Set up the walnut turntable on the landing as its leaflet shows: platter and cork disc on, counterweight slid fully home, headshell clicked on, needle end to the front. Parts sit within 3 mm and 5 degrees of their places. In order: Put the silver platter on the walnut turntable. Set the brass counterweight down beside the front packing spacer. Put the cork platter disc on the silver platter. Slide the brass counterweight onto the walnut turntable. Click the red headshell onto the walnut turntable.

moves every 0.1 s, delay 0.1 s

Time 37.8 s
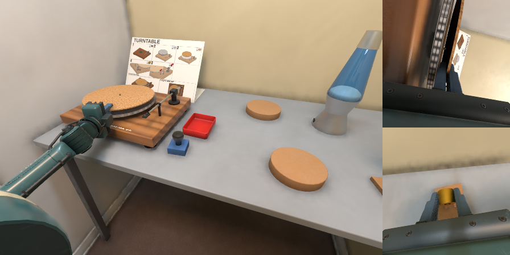C534 R662586322569572487482500402031e615545254 L423579404503505600502400505008e391588282 E526534

hold
L499505495
L499505489
L499504481
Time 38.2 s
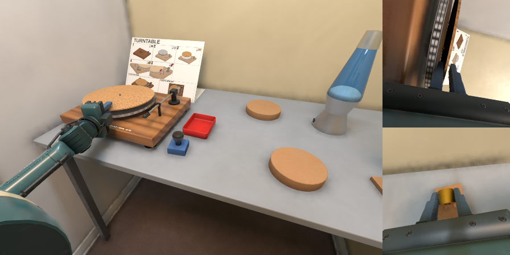C534 R662586322569572487482500402031e615545254 L423578403503505600502400505013e390587282 E526534

L499502471
L499495465
L499490464
L500486467
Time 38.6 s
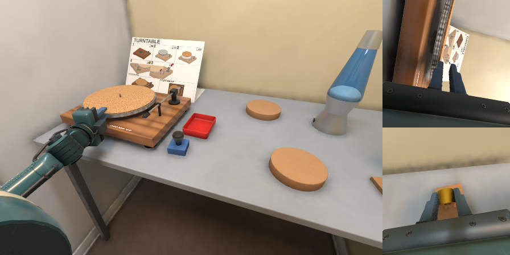C534 R662586322569572487482500402031e615545254 L423577391503506600501400506014e388588272 E526534

R500499500 L503486469501500500500
R500498500 L513488472503500499500
R501496500 L527494477506500499500
R501495500 L539499483509501498500
